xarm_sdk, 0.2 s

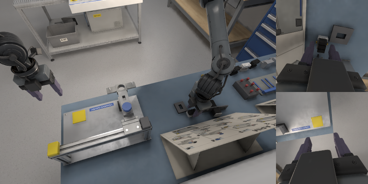R 226 -319 1046, 0 0 -100, 0 -100 0, 63. L 369 269 851, -1 0 -100, -100 0 1, 42. Base. Camera 625 -77 1500, -56 15 -82, 28 96 -2
right.set_servo_cartesian([226.4, -318.6, 1045.9, -179.7, -0.2, 0.0])
right.set_gripper_position(574)
left.set_servo_cartesian([369.4, 269.5, 851.1, 179.6, 0.1, -89.9])
left.set_gripper_position(382)
base.move(0.0, 0.0, 0.0)

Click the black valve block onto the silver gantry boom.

right.set_servo_cartesian([226.3, -318.5, 1045.9, -179.7, -0.2, 0.0])
right.set_gripper_position(579)
left.set_servo_cartesian([368.5, 269.1, 839.1, 179.7, 0.1, -90.0])
base.move(-0.1, -0.1, 0.0)
